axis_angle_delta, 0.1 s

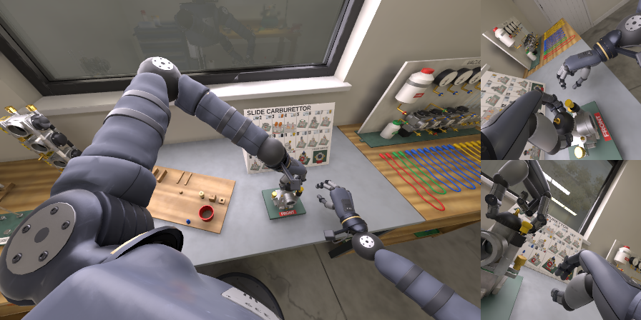R 566 -47 73, 50 51 -70, 63 34 70, 23, tips 15 28 124, 24 66 125, 6 66 126, -10 40 66, -21 39 60. L 485 64 137, 0 0 -100, -81 59 0, 39, tips 16 -19 124, 24 -73 125, 6 -73 125, -10 -41 58, -21 -41 53. Base. Head 32 48. Camera 116 43 631, 56 36 -74, 54 -84 0

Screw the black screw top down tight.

right position: 0.0 0.0 0.0; thumb: -0.1 0.0 0.0; index: 0.0 0.1 0.0; middle: -0.1 0.0 0.0; ring: 0.0 0.0 0.0; little: 0.0 0.0 0.0
left position: 0.0 -0.1 0.0; rotation: 0.00 0.01 -1.00 16.9; gripper: 2.4; thumb: -0.1 -1.5 -0.3; index: -0.1 0.6 -0.1; middle: 0.0 0.7 -0.2; ring: 0.0 -0.1 -0.1; little: 0.0 -0.1 -0.1
base: 0.0 0.0 0.0
